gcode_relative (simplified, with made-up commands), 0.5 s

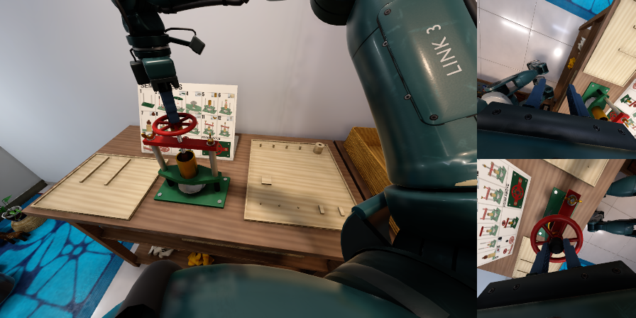R 494 -32 290, 0 -1 -100, -100 -9 0, 27. L 326 271 301, 0 0 -100, 91 -41 0, 42. Base. Head -24 42. Camera 106 -34 466, 68 -30 -67, -41 -91 0

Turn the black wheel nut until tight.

T1 G91 G1 X0.1 Y-0.9 Z-0.2 A0.1 B-0.5 C-31.2 S0.5
